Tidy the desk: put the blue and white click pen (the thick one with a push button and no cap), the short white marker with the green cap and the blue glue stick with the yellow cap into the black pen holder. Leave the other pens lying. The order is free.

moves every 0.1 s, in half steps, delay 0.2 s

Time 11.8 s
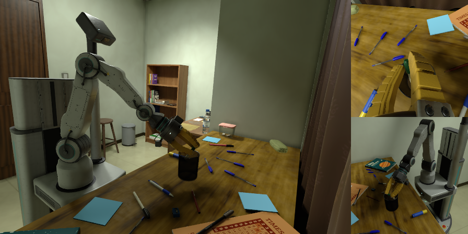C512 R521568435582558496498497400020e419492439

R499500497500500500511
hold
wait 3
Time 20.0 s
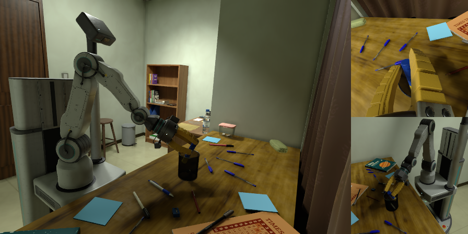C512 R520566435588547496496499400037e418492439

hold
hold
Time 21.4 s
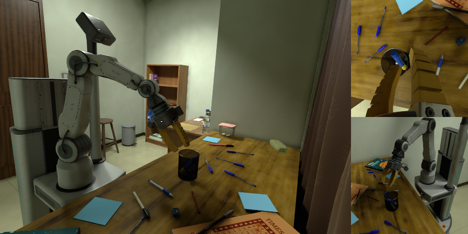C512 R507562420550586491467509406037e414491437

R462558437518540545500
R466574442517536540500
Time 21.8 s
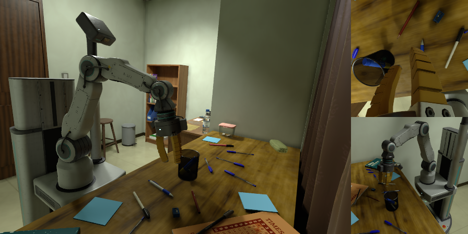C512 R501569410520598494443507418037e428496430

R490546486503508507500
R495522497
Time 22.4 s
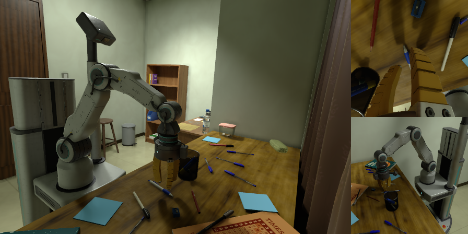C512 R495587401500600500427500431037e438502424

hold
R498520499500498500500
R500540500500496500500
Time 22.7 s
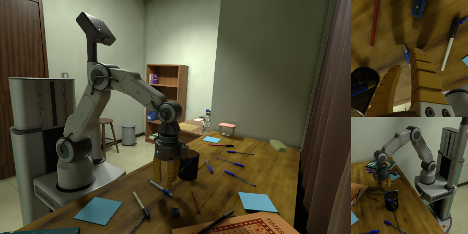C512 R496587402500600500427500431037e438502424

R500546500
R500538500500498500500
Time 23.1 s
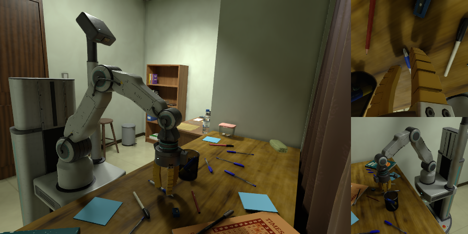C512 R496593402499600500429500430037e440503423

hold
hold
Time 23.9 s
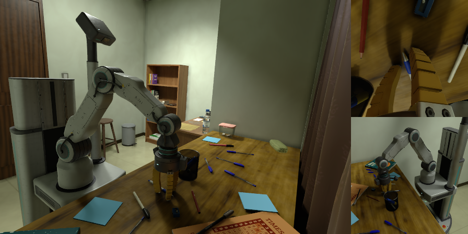C512 R496597402500600500429500430033e441504423

hold
hold
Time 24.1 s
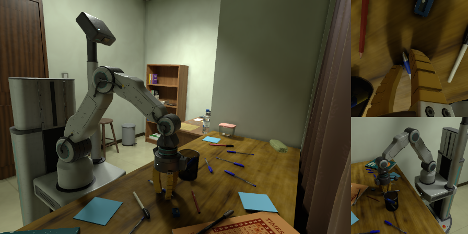C512 R495597402500600500429500430030e441504423

hold
hold
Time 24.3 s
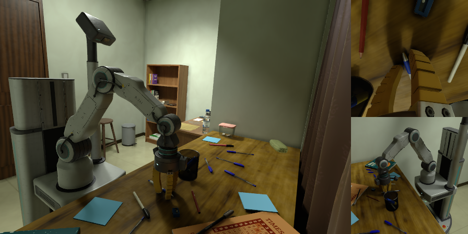C512 R495597402500600500429500430026e442504423

R499496497
R500476500
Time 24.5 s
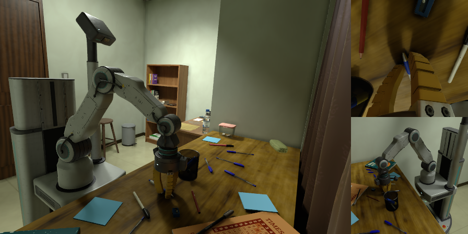C512 R496597402500600500429500430018e442504423

R503446502499498494500
R513410509495492485500
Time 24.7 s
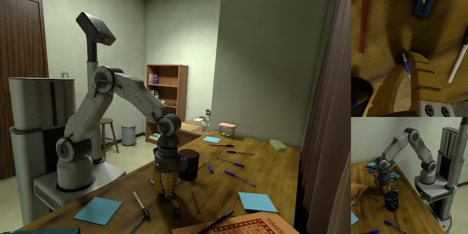C512 R496597402500600500429500430018e441504423

R525384516491484477500
R539376525487480465500
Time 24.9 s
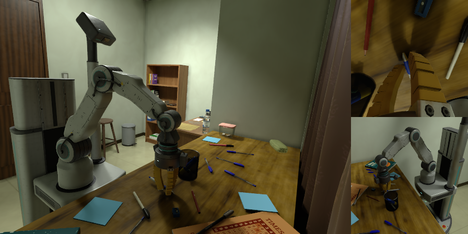C512 R496592402501600499429501429018e439502424

R548384533485476457500
R556398538483474453500
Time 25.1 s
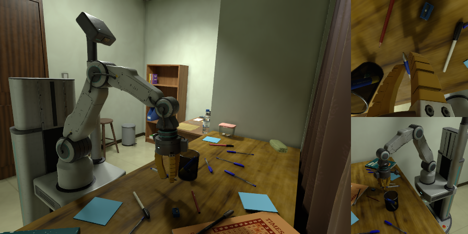C512 R499580404510599496434504425018e433499427

R560414543484474451500
R563428546482476450500
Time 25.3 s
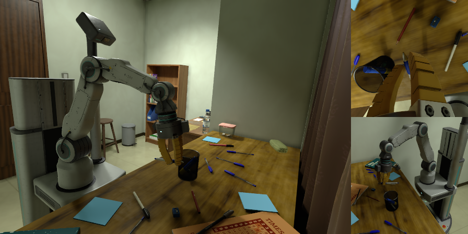C512 R504567407525596492441509420018e426495431

R565438547483476449500
R567448550485478450500
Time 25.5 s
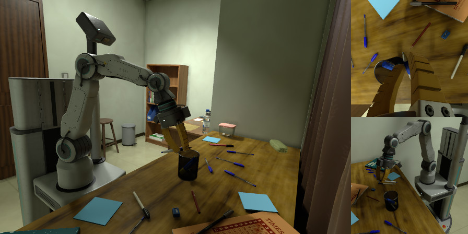C512 R510558411543590489451512414018e420493434

R569458552485480450500
R569470552486480451500
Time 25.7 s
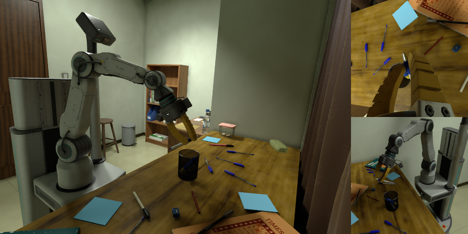C512 R517551416560579488462515409018e417492436

R565482551490484453500
R549498539494488465500
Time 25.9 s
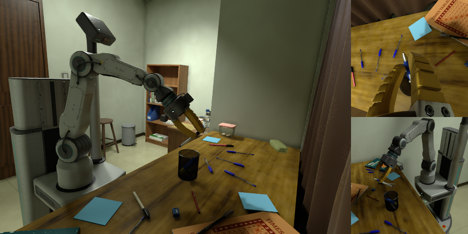C512 R525546421574567489472515405018e415491437

R531508525497494479500
R516508513
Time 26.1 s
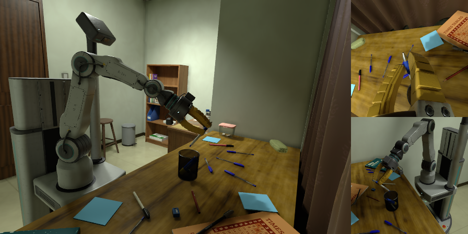C512 R532544427585552491481515403018e417492438

hold
R498502499500500500500
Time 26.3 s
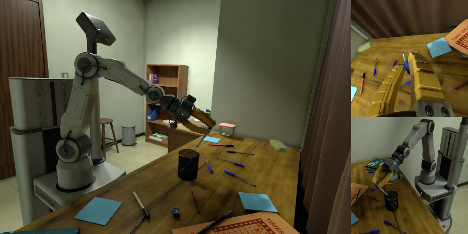C512 R535544430589545493485515402018e419492438

hold
hold
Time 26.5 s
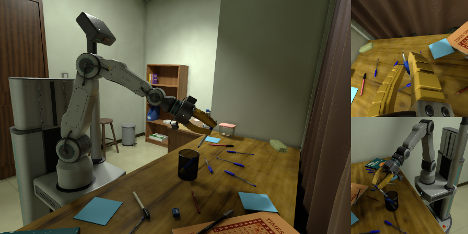C512 R536544430590544493485515402018e420493438

hold
hold
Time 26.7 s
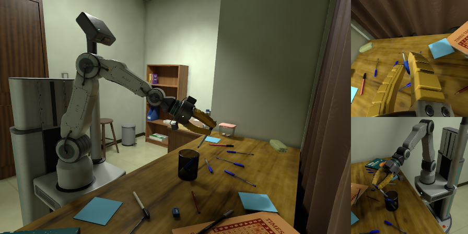C512 R536545430590544493485515402018e420493438

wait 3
R493514500
R484528502500498500500
R478542505498498499500
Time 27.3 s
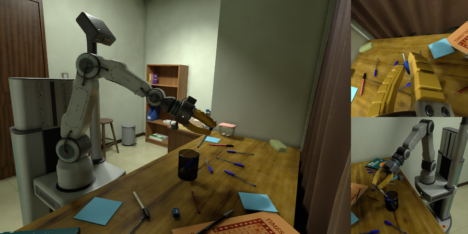C512 R536545430590544493485515402018e420493438

R473552509
R471560512500498500500
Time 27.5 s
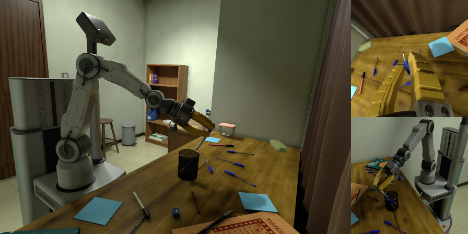C512 R534548431590544494486515402018e420493439

R471560512500498500500
R473554509499498502500
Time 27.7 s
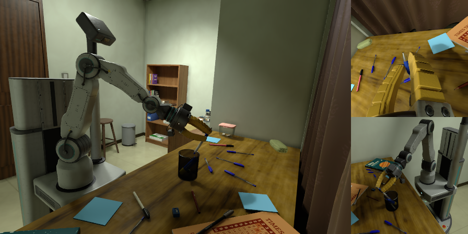C512 R532553432590544494486515402018e420493439

R477544506499498502500
R484532506
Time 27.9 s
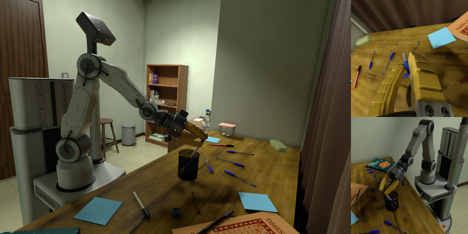C512 R529558433590544495487515402018e421493439

R491520503
R496510500
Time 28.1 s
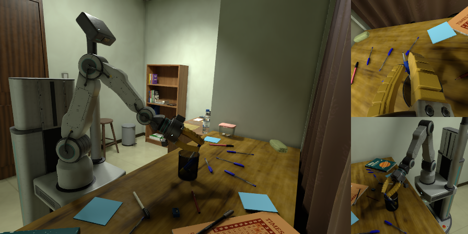C512 R526565434590544496488514402018e422493439

R498502499500500500500
hold
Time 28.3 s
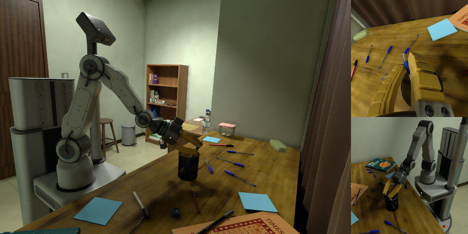C512 R525567435590544496489514402018e423493439

hold
R499498497500500500512
hold
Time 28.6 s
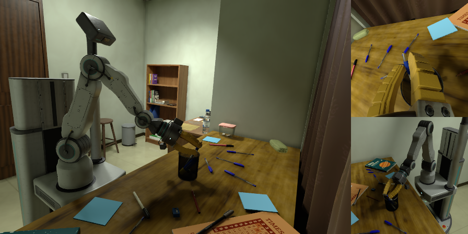C512 R525568435590544496489514402018e423494439

hold
hold
hold
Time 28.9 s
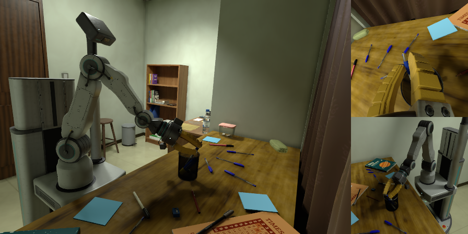C512 R525567435590544496489514402018e423493439

hold
hold
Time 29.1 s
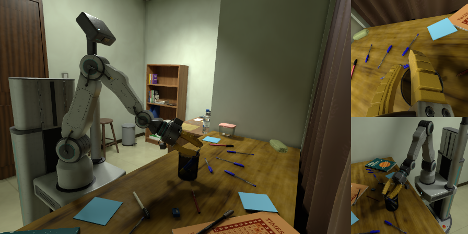C512 R525567435590544496489514402030e423493439

hold
R487478499501500503500
R475456498500500507540
